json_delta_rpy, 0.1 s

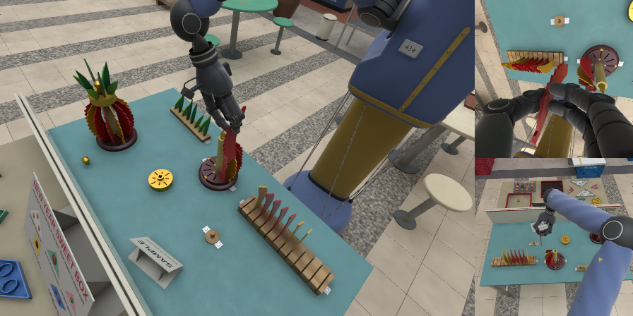R 833 -284 389, -20 37 -91, -20 -92 -33, 0, tips 0 -20 177, 15 1 171, -15 1 170. Base. Camera 1217 13 813, -55 -36 -76, -67 74 13

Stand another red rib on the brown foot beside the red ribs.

{"arm": {"position": {"x": 1.2, "y": -10.8, "z": -0.8}, "rotation": {"roll": 0.0, "pitch": -0.2, "yaw": 5.1}}}
